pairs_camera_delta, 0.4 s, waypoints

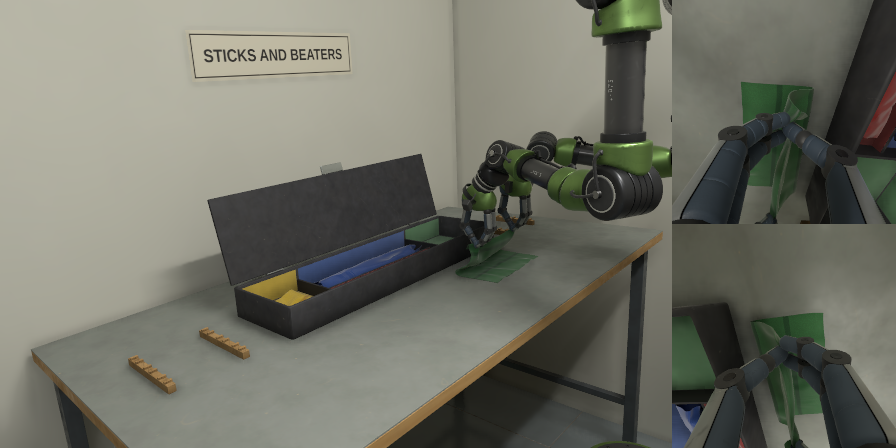R 509 2 1531, 5 96 27, 69 17 -71, 0, tips 0 -4 145, 12 4 146, -12 5 147. L 371 45 1395, 5 96 27, -74 -14 66, 0, tips 0 7 145, 12 -2 145, -12 -4 147. Base. Camera 1295, -8 -97 -24

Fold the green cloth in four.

R: position x=+16 y=+22 z=-8 rotation rx=+2.7 ry=-1.6 rz=+2.2 thumb thumb_x=+0 thumb_y=+29 thumb_z=-19 index index_x=+0 index_y=-21 index_z=-12 middle middle_x=+0 middle_y=-24 middle_z=-14 | L: position x=+18 y=+23 z=-10 rotation rx=+2.4 ry=-1.5 rz=+2.0 thumb thumb_x=+0 thumb_y=-29 thumb_z=-19 index index_x=+0 index_y=+20 index_z=-12 middle middle_x=+0 middle_y=+24 middle_z=-14 | base forward=+0 left=+0 turn_left=+0.0
